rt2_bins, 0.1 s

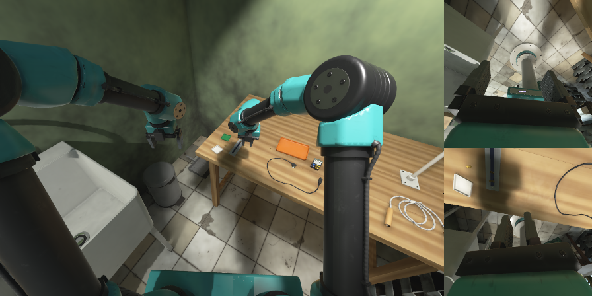R 657 -97 160, 14 -3 -99, -12 -99 1, 24. L 527 234 267, 0 0 -100, 0 -100 0, 94. Camera 50 3 742, 69 3 -72, 4 -100 0

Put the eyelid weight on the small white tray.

0 141 138 122 129 125 125 191 128 128 128 128 128 128 0
